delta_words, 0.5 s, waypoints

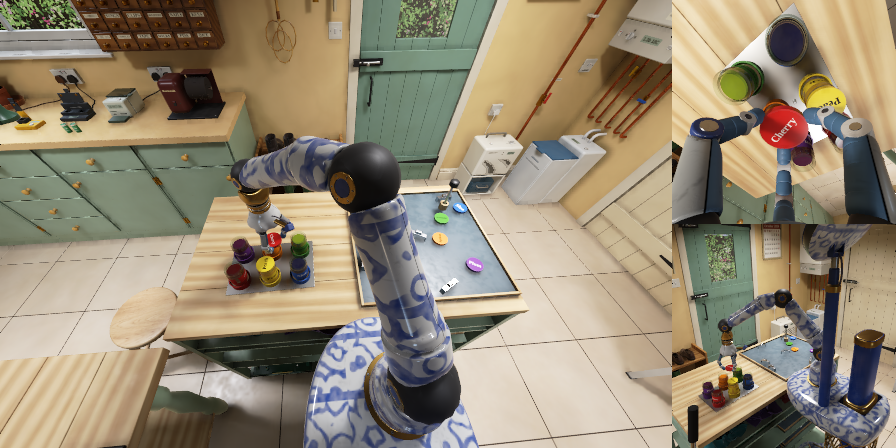R -197 590 435, 1 100 2, -87 2 -50, 50, tips 0 -33 146, 29 16 146, -29 17 146. Base. Head -4 50. Camera 742, 0 76 64, 100 0 0

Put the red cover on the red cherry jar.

R left 105 near 60 ccw 4 close 15t500511497i487491495m513493496 B500500500
